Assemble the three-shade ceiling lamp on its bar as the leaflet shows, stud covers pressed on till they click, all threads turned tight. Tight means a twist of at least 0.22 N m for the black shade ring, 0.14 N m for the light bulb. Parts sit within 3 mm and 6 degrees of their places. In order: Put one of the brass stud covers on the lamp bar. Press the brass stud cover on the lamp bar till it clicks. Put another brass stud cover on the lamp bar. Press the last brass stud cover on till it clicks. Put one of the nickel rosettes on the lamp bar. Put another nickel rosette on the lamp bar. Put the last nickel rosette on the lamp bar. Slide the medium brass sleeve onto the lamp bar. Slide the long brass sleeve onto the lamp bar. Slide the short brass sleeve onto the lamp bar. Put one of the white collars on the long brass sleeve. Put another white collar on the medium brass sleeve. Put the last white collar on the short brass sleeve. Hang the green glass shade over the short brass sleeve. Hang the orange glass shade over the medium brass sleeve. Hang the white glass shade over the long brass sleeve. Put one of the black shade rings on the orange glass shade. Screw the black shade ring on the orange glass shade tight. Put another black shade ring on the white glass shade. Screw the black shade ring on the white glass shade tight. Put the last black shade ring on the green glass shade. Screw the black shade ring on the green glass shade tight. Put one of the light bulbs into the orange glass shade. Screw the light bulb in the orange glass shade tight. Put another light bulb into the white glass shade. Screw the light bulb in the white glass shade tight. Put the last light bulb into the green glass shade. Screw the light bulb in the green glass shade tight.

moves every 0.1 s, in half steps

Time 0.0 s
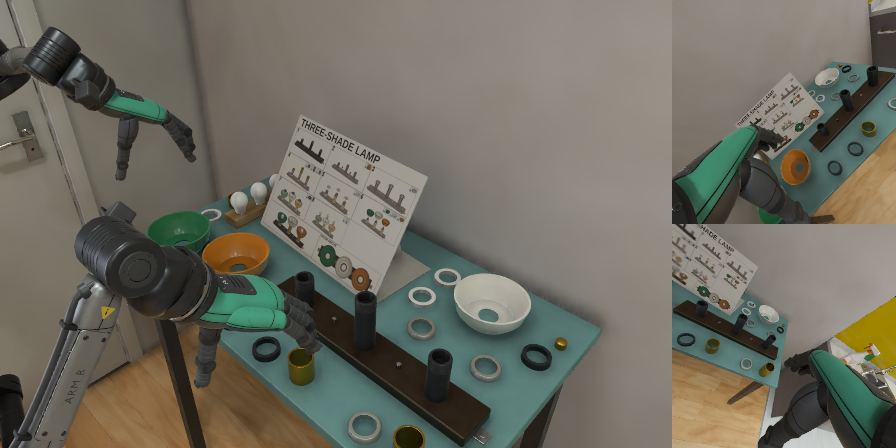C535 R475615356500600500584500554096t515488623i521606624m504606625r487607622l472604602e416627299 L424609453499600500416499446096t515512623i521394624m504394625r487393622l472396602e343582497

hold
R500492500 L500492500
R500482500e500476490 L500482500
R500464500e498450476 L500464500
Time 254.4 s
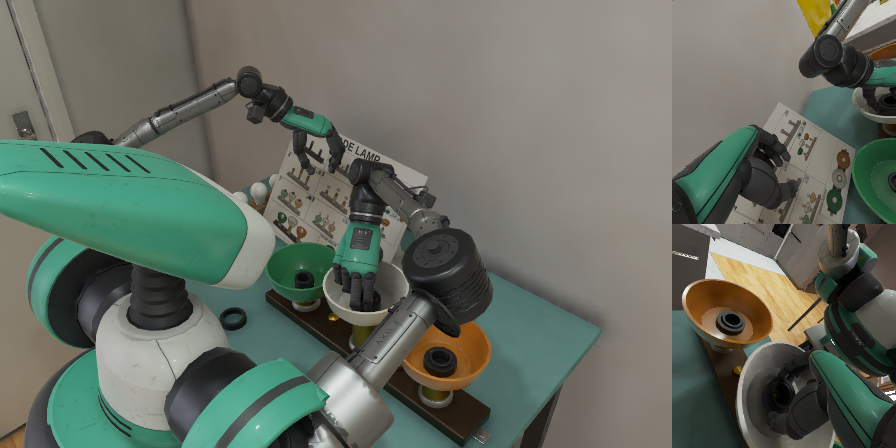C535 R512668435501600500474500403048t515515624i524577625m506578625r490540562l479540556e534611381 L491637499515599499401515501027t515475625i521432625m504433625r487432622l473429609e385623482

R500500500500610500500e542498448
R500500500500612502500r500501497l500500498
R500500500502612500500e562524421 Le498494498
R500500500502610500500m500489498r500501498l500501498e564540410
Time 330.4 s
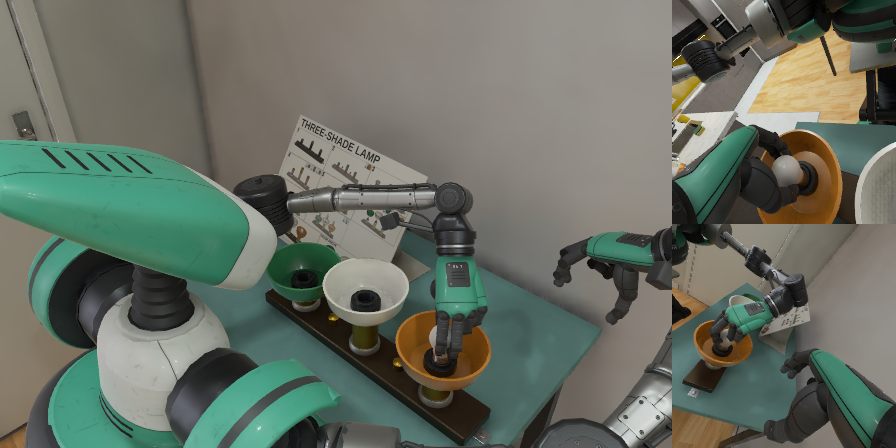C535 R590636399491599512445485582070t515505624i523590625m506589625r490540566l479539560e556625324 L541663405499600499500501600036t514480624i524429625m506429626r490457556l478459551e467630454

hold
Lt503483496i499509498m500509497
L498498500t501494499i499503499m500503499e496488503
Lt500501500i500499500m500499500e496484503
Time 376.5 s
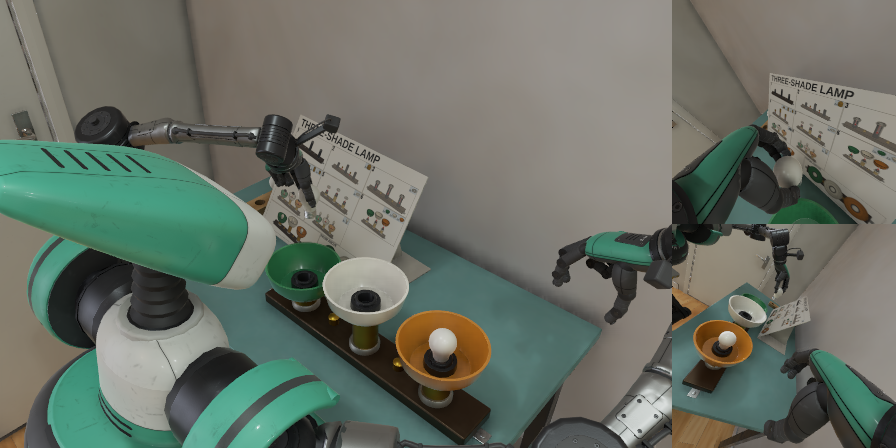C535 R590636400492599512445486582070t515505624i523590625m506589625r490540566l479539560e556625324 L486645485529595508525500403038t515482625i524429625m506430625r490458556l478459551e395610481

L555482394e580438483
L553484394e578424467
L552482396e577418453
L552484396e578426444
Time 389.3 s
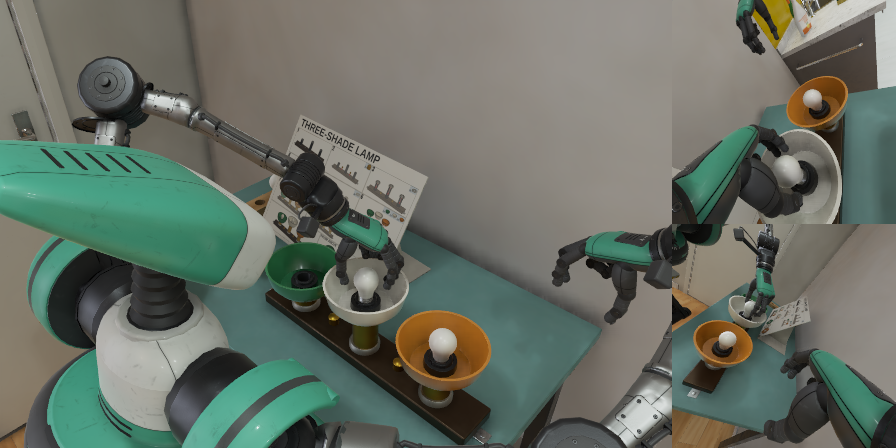C535 R590636400491599512445485582070t515505624i523590625m506589625r490540566l479539560e556625324 L511657435500600499400500499060t515491624i524416625m506416625r490460566l479461559e411581463

L498502502500394500500e536400348
L499502504500388500500e547444391
L499500504500384500500e560484447
L501500504502384500500e577512487
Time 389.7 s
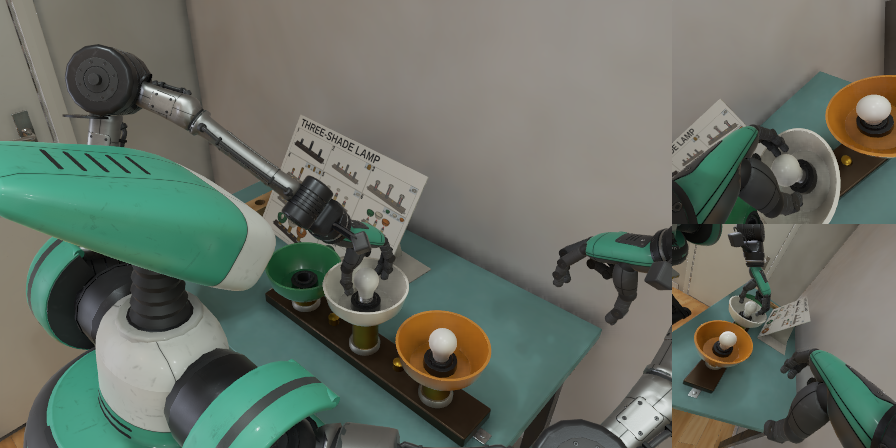C535 R590635399491599512445485582070t515505624i523590625m506589625r490540566l479539560e556625324 L511658435500600499422499438060t515491624i524416625m506416625r490460566l479461560e419568441

L501500504502384500500e589530510
L500502502500382500500e599546522
L500500500500382500500e602562528
L498500498500404502500e585562526
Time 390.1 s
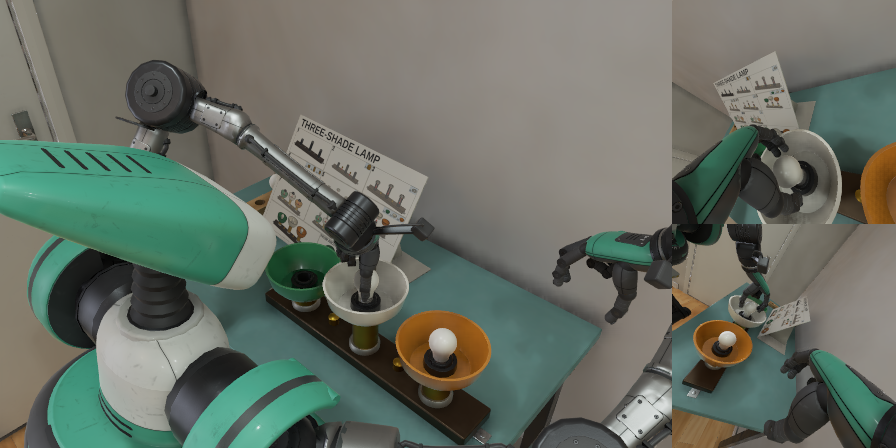C535 R590636400492599512445485582070t515505624i523590625m506589625r490540566l479539560e556625324 L512657435501600499499499400060t515491624i524416625m506416625r490460566l479461560e437576445

L498502498503446504500
hold
hold
hold
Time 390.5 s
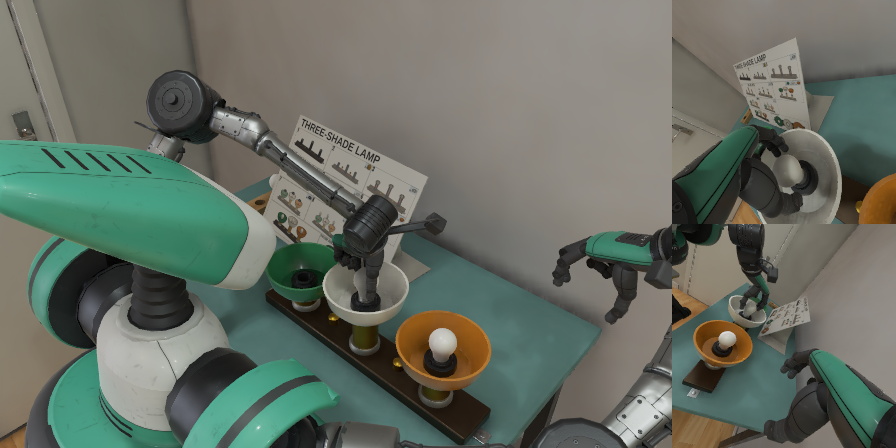C535 R590635399492599512445485582070t515505624i523590625m506589625r490540566l479539560e556625324 L511658435500600500513500401060t515491624i524416625m506416625r490460566l479461560e443581446

L498500500
Lt500498500i500503500m501502500
Lt500495500i500505500m501505500
Li500505500m500505500
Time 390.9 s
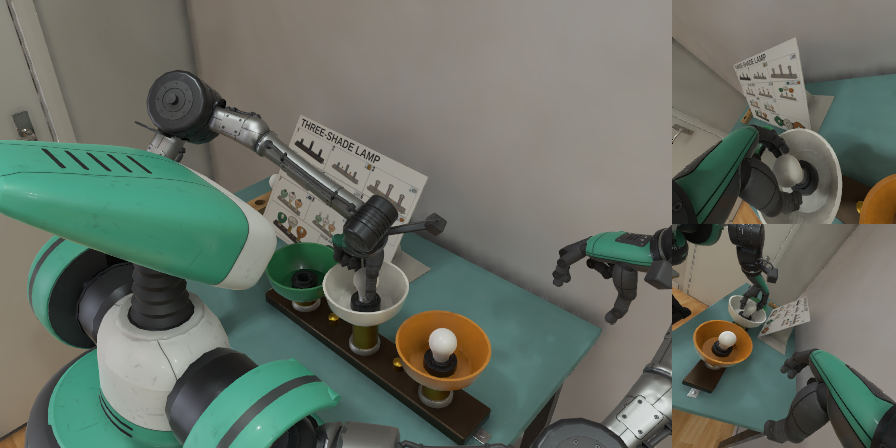C535 R590636400491599512445485582070t515505624i523590625m506589625r490540566l479539560e556625324 L511658435500600500513500401054t515488624i524420625m507419625r490460566l479461560e443581446

Lt500495500i500505500m500505500
Lt500496500i500505500m500505500
Lt500496500i500505500m500505500
Lt500496500i500505500m500505500
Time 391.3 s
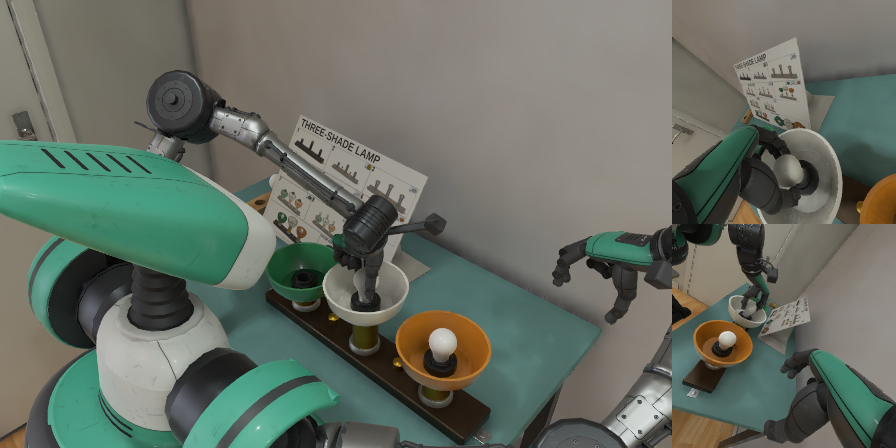C535 R590636400491599512445485582070t515505624i523590625m506589625r490540566l479539560e556625324 L511658435500600500513500401043t515483624i524426625m506425625r490460566l479461560e443581446

Lt500496500i500504500m500505500
Lt500496500i500504500m500505500
Lt500500499i500500501m499500500
Lt501492499i500503499m500503499r500500499l500500499
Lt501483497i499508498m500507498r500500497l500500497
L500498500500504500500t502476495i499511497m500511497
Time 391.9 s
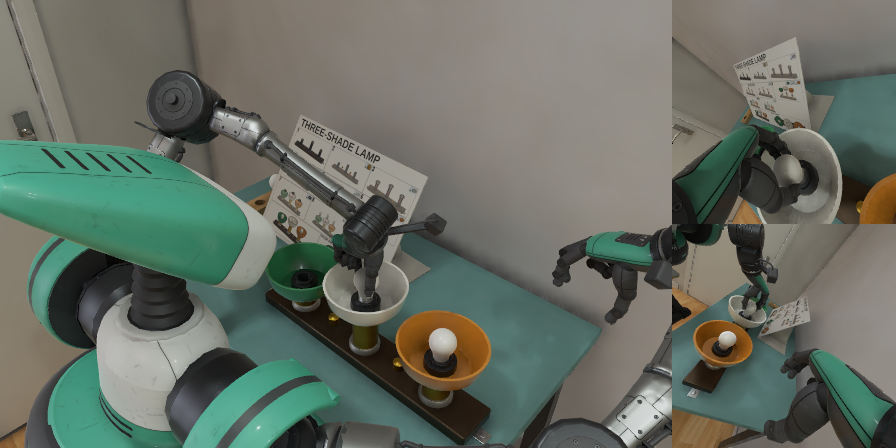C535 R590636400491599512445485582070t515505624i523590625m506589625r490540566l479539560e556625324 L511658435500600500513500401037t515480624i524428625m506428625r490460564l479461558e443581446

L500498500500538500500t501478495r500500497l501500497e477508534
L500498500500580500500t501477494i499513497m500512496r500500497l501499498e451518569
L500498502498606498500r500500497l501499498
L500498502500612498500r500500497l500500498
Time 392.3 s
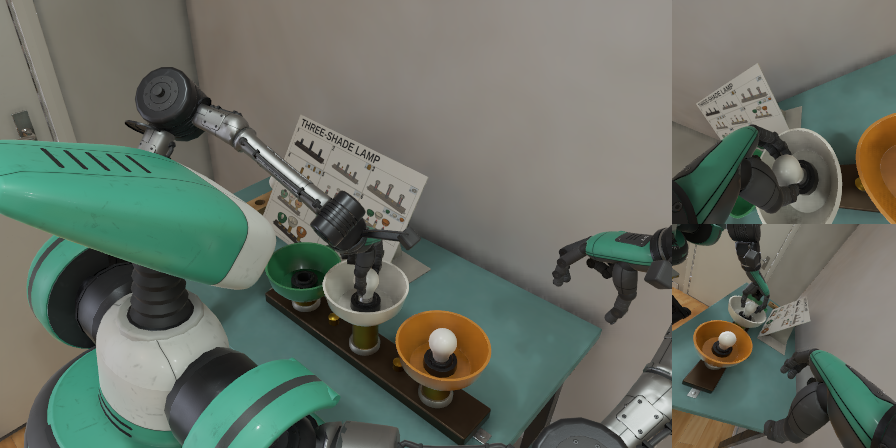C535 R590635400491599512444485582070t515505624i523590625m506589625r490540566l479539560e556625324 L511658435500600499459499409036t515479624i524429625m507429625r490460561l479460555e435584457

L500498500500614500500t502477494r500500497l500500498e412532571
L500498498500614500500
L500498500500612500500r500499497l500499498
L498498500500612500500e433566558
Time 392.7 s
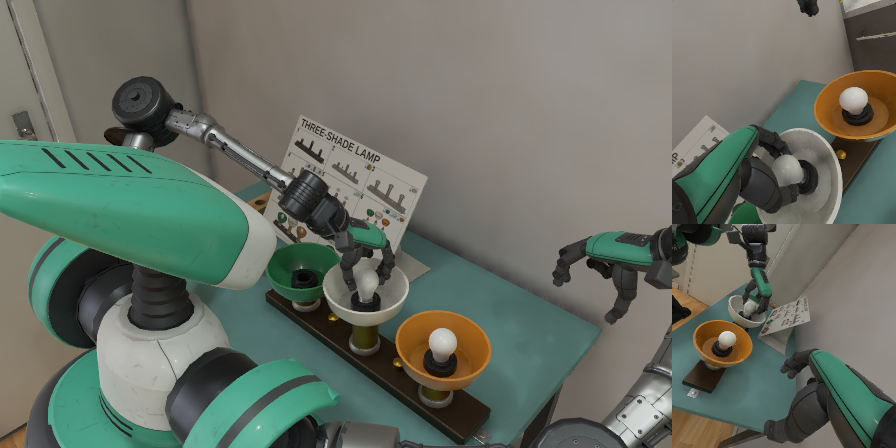C535 R590636400491599512445485582070t515505624i523590625m506589625r490540566l479539560e556625324 L511658435499600500406499466036t515479624i524429625m507429625r491459558l479459552e419593472

L498498498500608500500
L500496498500602500500t502477494r499499499l500499499
L500496498498602500500e499594541
L500498500498604500500e522602535
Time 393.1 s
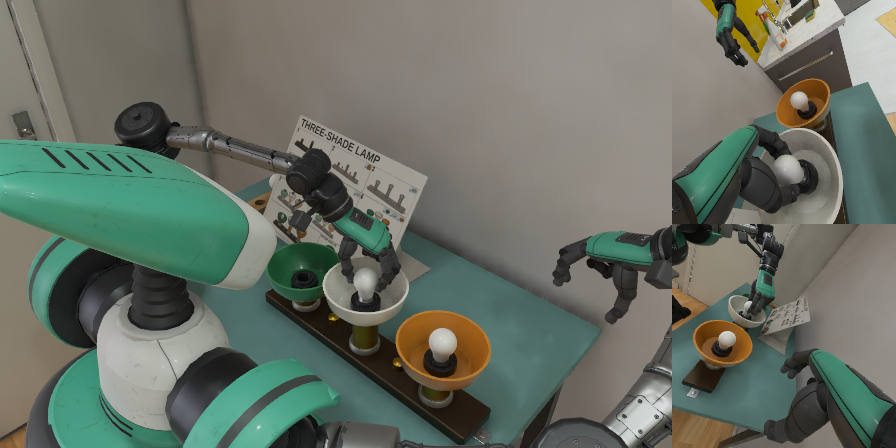C535 R590636400492599512445485582070t515505624i523590625m506589625r490540566l479539560e556625324 L512658435499600500407499537036t515479624i524429625m507429625r490458556l478458551e413608481

L498498500498608500500t503477494r500498499
L498498498500612500500
L498496498500614500500
L498496498500616500500e590528481
